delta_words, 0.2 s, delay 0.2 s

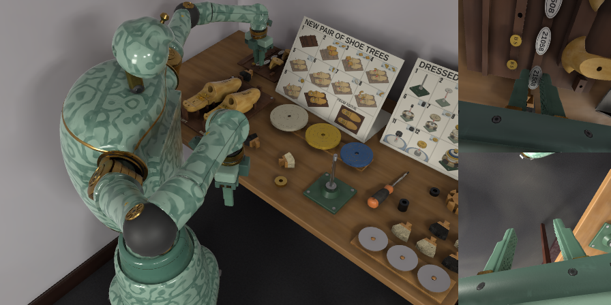R -44 862 730, -1 100 0, 20 0 98, 53. L 59 1085 1608, 0 100 -1, 71 -1 -70, 17. Base. Camera 1982, -4 71 71, 100 6 0

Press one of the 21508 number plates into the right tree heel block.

R right 0 L up 9 tipaway 0 close 9 B500500500
